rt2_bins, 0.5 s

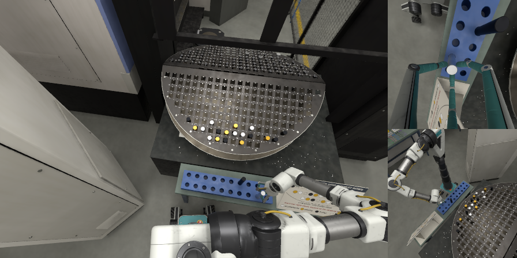R 229 -442 149, 0 0 -100, 89 -45 0, 26, tips 0 -21 199, 16 9 200, -17 9 199. Base. Camera 38 -15 1363, 48 -1 -88, -4 -100 -1

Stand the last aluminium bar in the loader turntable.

0 129 128 159 128 128 128 206 128 155 117 93 108 109 159 110 110 128 128 128
